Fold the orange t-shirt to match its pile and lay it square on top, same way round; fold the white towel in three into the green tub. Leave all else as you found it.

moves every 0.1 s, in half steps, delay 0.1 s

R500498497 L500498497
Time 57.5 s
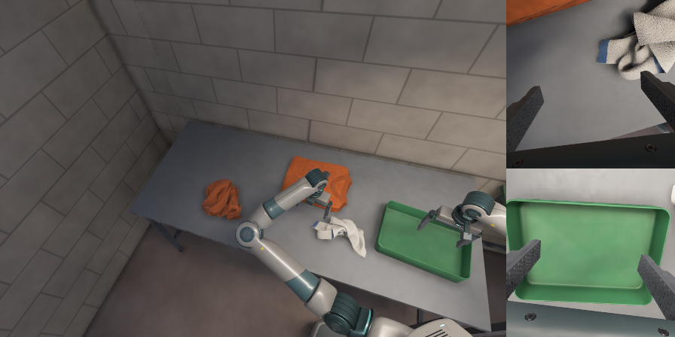C554 R655777346500600500415500553128e712724284 L538796390500600500585500447128e469756347

B499504503
B496514510
B492529519
B487543527
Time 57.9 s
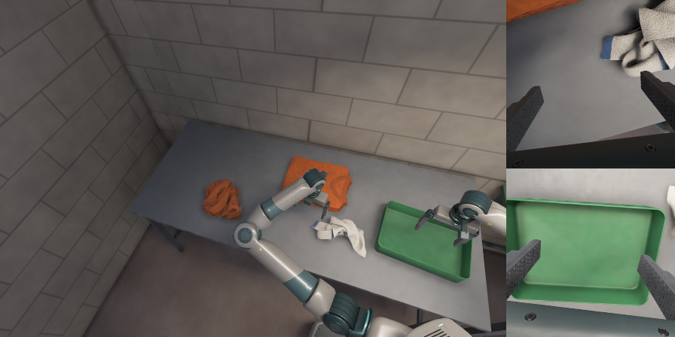C554 R645777350499600500414499550128e706724289 L526796390499600500586501450128e461756346

B484553534
R493498500 B482559538
B482560540
B483556537
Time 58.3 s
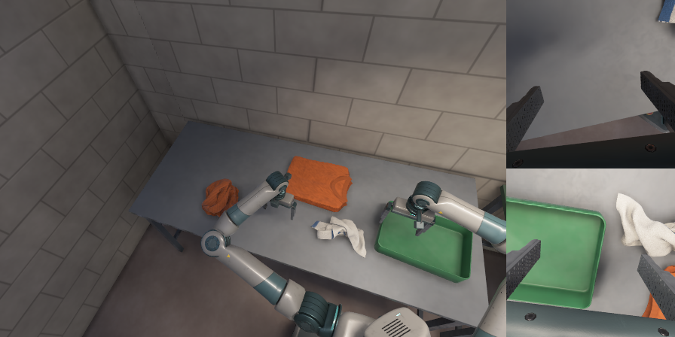C554 R611777360500600500409500542128e676724306 L489796389500600500591500458128e427756338

B485548533
L508494496 B489538525
B493525517
hold
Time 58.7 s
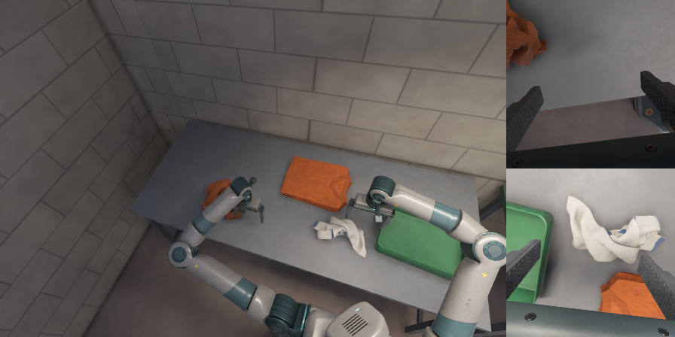C554 R584777366501600500406501535128e654724317 L461796385501600500594499465128e403755330

B500505502
B501507500
R500498497 B500516500
B500523500
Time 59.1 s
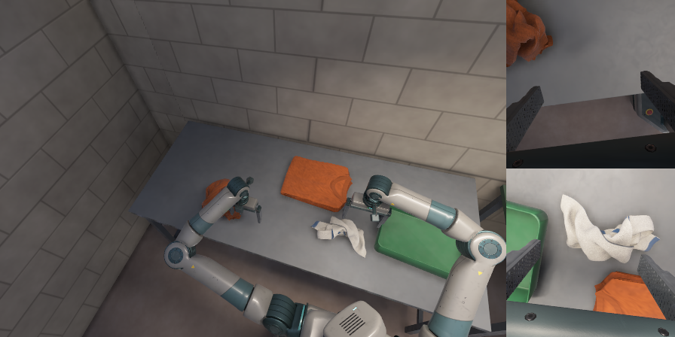C554 R582778367500600500406500535128e650724318 L458796386500600500594500465128e400755330

B500530500
B500535500
B499540500
B500546500
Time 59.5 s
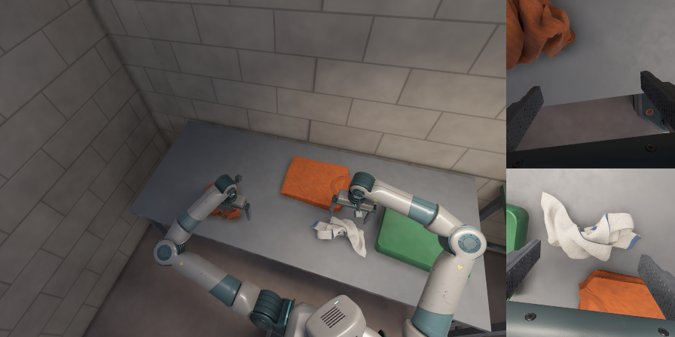C554 R569777372500600500406500535128e637724323 L445796390500600500594500465128e386756335

B500551500
B500555500
B500559501
B500563501
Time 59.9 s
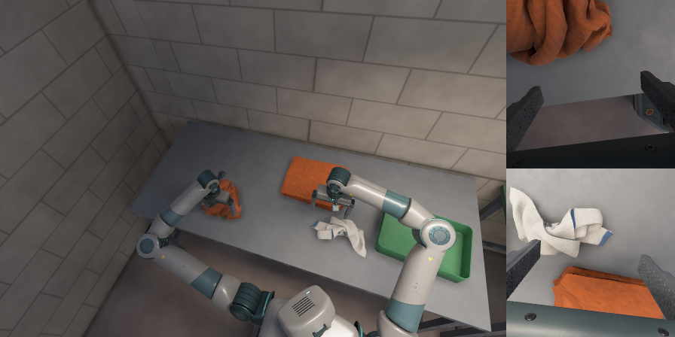C554 R545777380500600500406500534128e616724331 L421796399500600500594500466128e366756342

B500567500
B500569500
B500572501
B500573501
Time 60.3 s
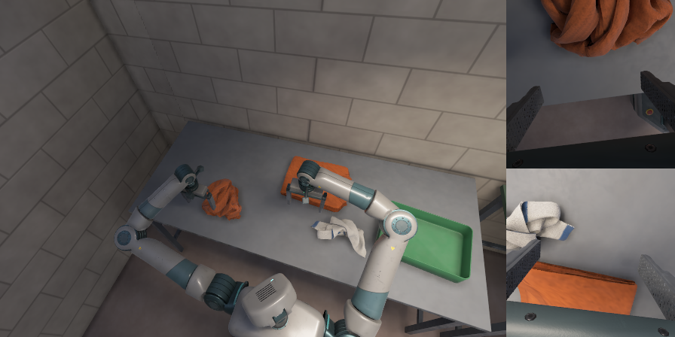C554 R518777390500600500406500534128e590724341 L394796409500600500594500466128e339756352

B500574500
B500574500
B500575501
B500574501
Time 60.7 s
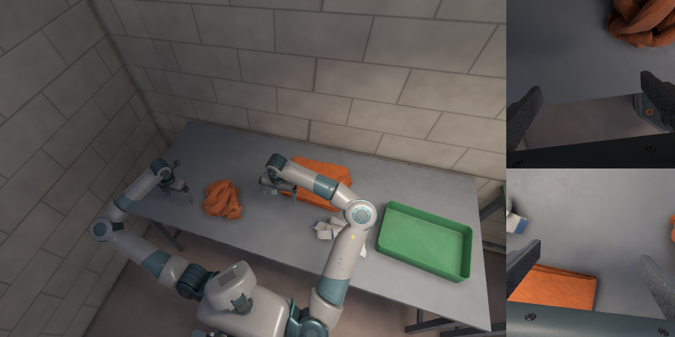C554 R489777401500600500406500534128e562724351 L365796419500600500594500466128e311756362

B500572500
B500570500
B500568501
B500565501
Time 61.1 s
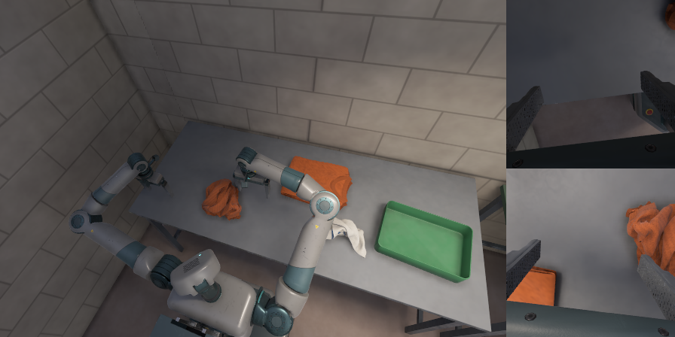C554 R462777410500600500406500534128e534724361 L338796429500600500594500466128e283755372

B500562500
B500558500
B500553500
B500548501
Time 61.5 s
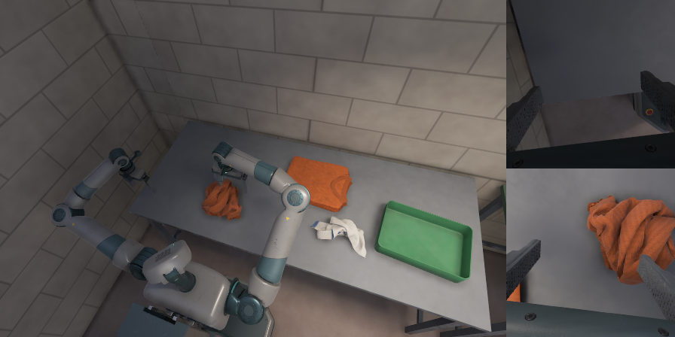C554 R440777418500600500406500534128e512724369 L316796437500600500594500466128e261755380

B500543501
B500538500
B500532500
B500526500
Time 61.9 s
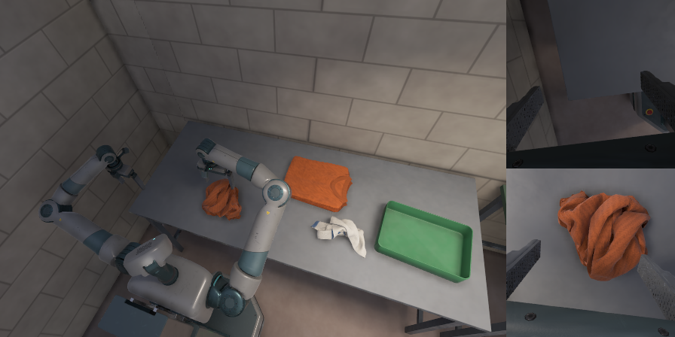C554 R427777423500600500406500534128e497724375 L303796441500600500594500466128e245755385

B500519500
B500513500
B500507500
hold
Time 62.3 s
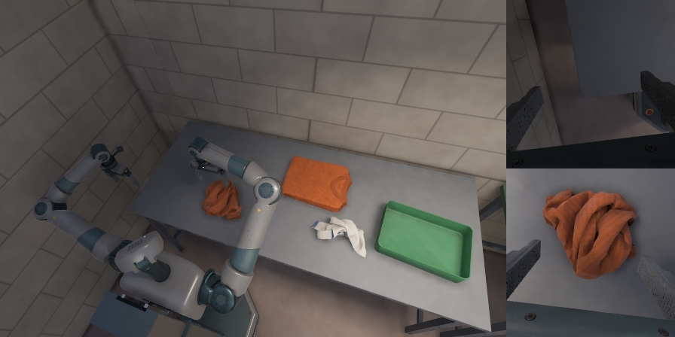C554 R422777425500600500406500534128e491724377 L298796443500600500594500466128e240755387

hold
R497498493500504500500
R492500490500510500493
R486500485500520500500
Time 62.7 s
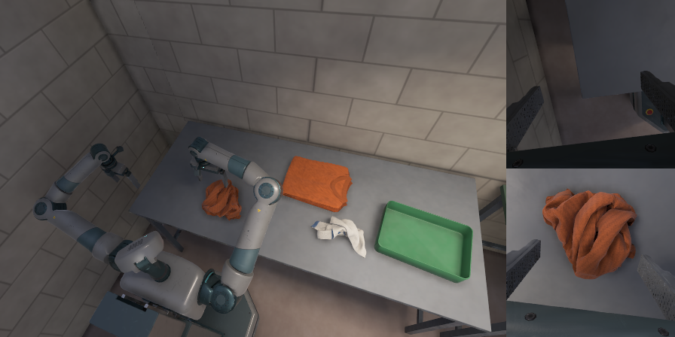C554 R421777424500600500407500536121e491724377 L298796443500600500594500466128e240756387

R481502479500528500493
R478506472500538500500
R475512470500544500493
R473516469502548501500
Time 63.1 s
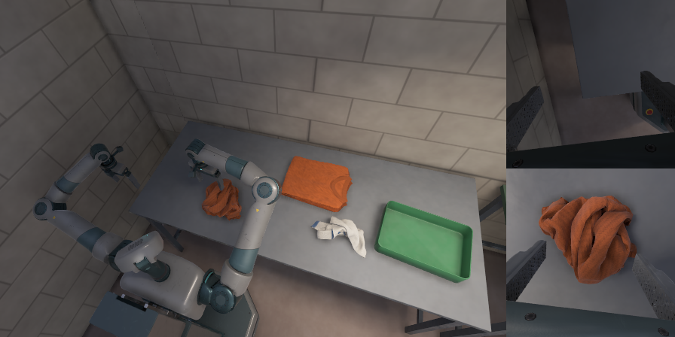C554 R418779421500600500416500554107e489722376 L298796443500600500594500466128e240756387

R473522469500550500493
R473528469500550500500e487482494
R475532470500550500493
R477536474502550501500
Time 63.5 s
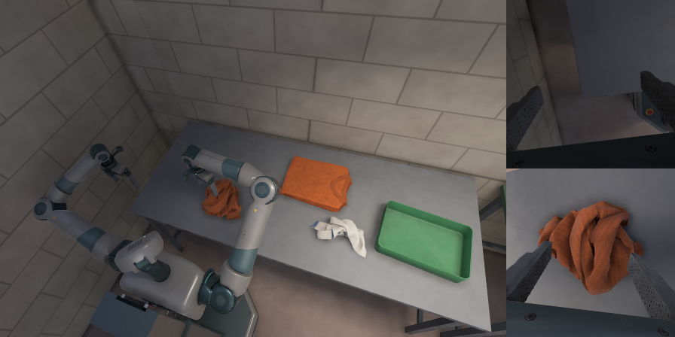C554 R414783417500600500433500574093e488719375 L298796443500600500594500466128e240756387

R478540475502552501492
R482544477500552500500
R485548480500552500493
R487552481500550500500
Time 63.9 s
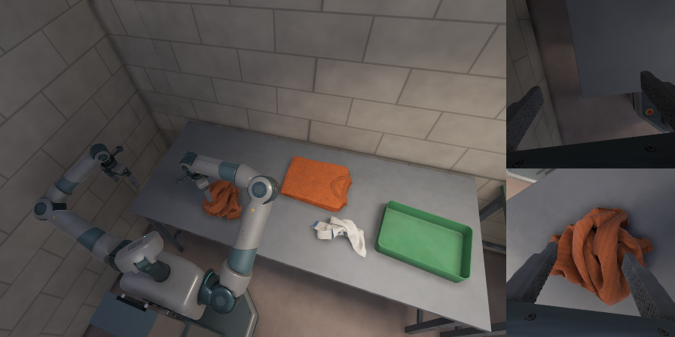C554 R411790414501600500455500589078e486718375 L298796443500600500594500466128e240756387

R487556484502550501493e488496504
R489560485502550501500e487498505
R491564489502550501493e485500507
R494568491500550500500e486504510
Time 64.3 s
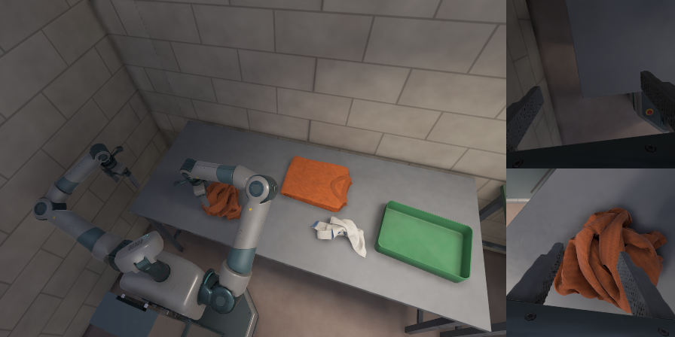C554 R409799412500600500480500598064e484717375 L298796443500600500594500466128e240756387

R497572493499548502500
R499584494499538502500
R501600496
R501612496
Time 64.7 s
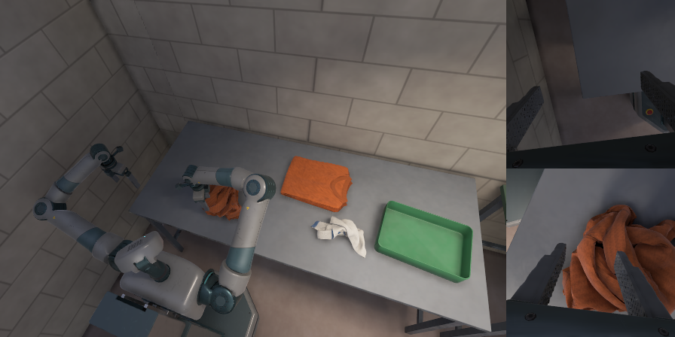C554 R408811412500600500498500600064e483720378 L298796443500600500594500466128e240756387

R501614498e490550539
R501600498
R501578498
R501548496
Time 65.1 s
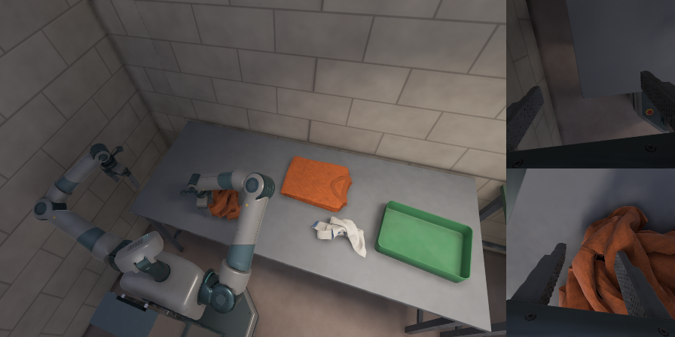C554 R408827412500600500500500600064e482726383 L298796443500600500594500466128e240756387

hold
hold
R501502498
hold
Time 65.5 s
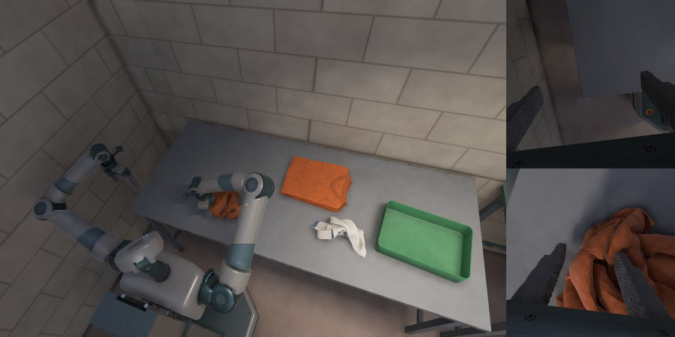C554 R408830412500600500500500600064e481728384 L298796443500600500594500466128e240756387

hold
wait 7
R501498498500500500460
R501498498500500500460
R501498498500500500490
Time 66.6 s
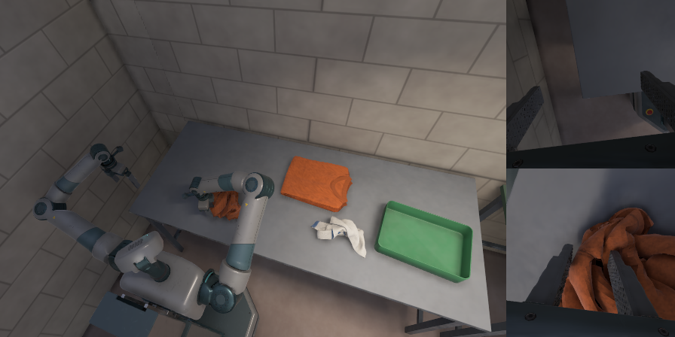C554 R408830412500600500500500600036e481728384 L298796443500600500594500466128e240756387

R501498496500500500490
R501498496500500500490
R501498496500500500490
R501498498500500500490
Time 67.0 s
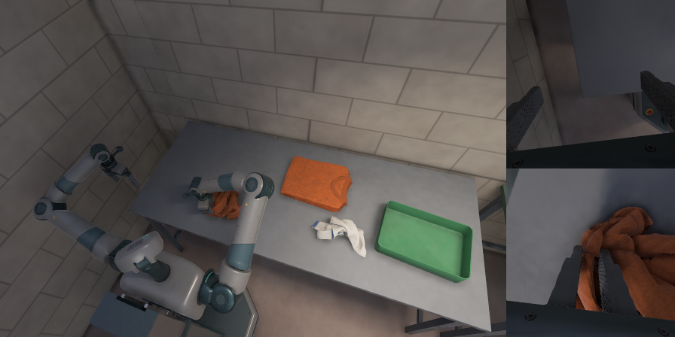C554 R408830412500600500500500600010e481728384 L298796443500600500594500466128e240755387

R501500498500500500490
R501500498500500500495
R501500498500500500495
hold
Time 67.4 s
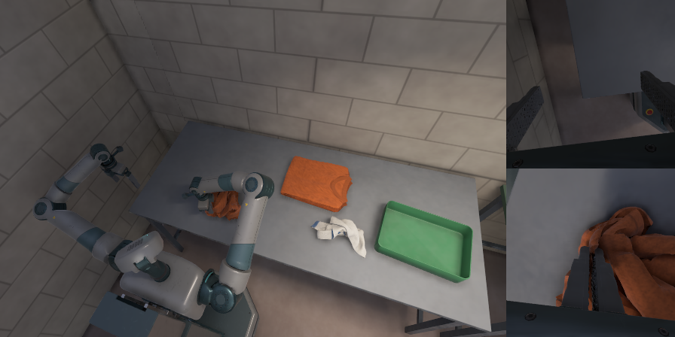C554 R408830412500600500500500600004e481728384 L298796443500600500594500466128e240756387

hold
hold
R501498498502500501490
hold
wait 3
